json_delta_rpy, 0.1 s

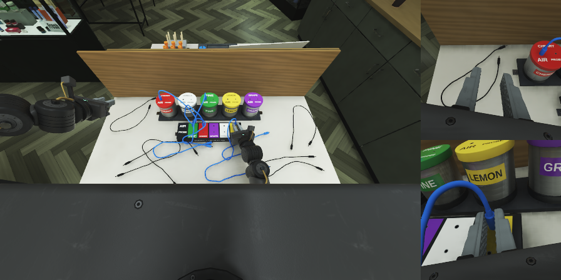R 536 -138 63, 93 22 -30, 23 -97 0, 12. L 515 422 270, 81 0 -59, -14 -97 -18, 28. Base. Head 0 63. Camera 114 0 707, 46 0 -89, 0 -100 0

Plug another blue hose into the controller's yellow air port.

{"right": {"grip": 0.00}}
